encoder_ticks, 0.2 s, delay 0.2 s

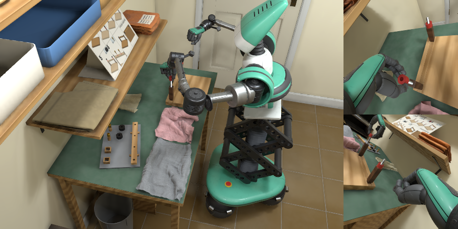R joints -5 65 27 91 128 -69 -70, 477 -417 163, 31 41 -86, 53 68 51, 0, tips 35 65 102, 20 42 64, 5 40 64, -10 38 59, -22 37 55. L joints 105 41 -88 109 82 -59 27, 504 6 193, -6 -3 -100, -70 71 2, 19, tips 15 -29 125, 24 -63 126, 6 -63 125, -10 -42 59, -22 -41 53. Torso joints 197. Base. Camera 133 1469 1286, 18 -72 -67, -97 -25 0
1989,2793,2351,3080,3506,1264,1253,0,35,65,102,20,42,64,5,40,64,-10,38,59,-22,37,55,3238,2510,1044,3283,2983,1373,2355,19,15,-29,125,24,-63,126,6,-63,125,-10,-42,59,-22,-41,53,197,0,0,2048

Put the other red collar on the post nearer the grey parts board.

1989,2792,2351,3080,3506,1264,1253,0,35,65,103,20,42,64,5,40,64,-9,37,59,-21,37,55,3232,2511,1041,3285,2974,1379,2356,4,17,-37,123,24,-58,125,6,-61,124,-10,-42,58,-21,-41,52,197,0,0,2048
